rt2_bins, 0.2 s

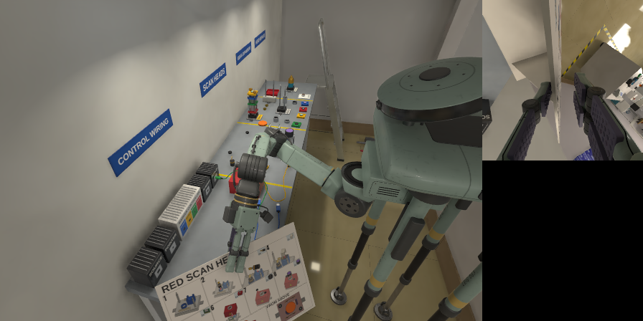R 539 388 1080, 5 66 -75, -62 61 49, 30. Base. Camera 376 703 1672, 29 -74 -61, -95 -32 -5

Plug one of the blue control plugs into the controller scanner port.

0 128 114 144 128 128 128 191 128 128 128
